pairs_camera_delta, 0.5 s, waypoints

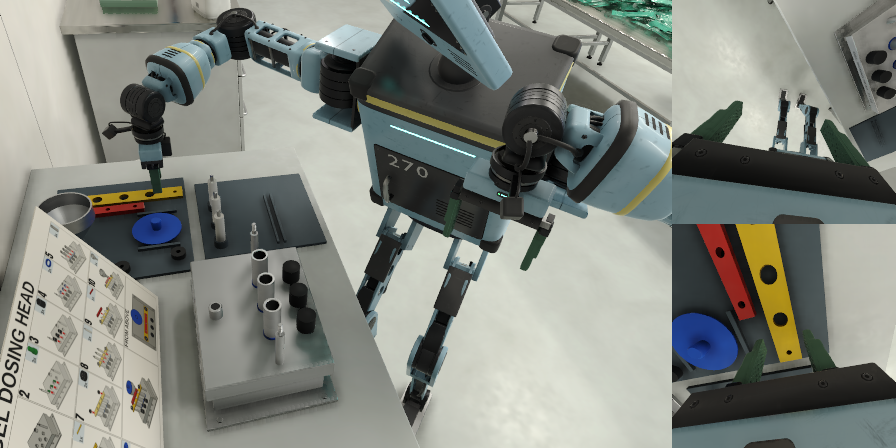R -438 -105 1224, -9 76 64, -28 -64 72, 52. L 225 29 745, -8 75 66, -85 -39 34, 110. Base. Camera 1612, 8 -75 -65

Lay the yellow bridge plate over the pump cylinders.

R: position x=+0 y=+26 z=+23 | L: position x=+0 y=+0 z=+0 | base forward=+0 left=+0 turn_left=+0.0
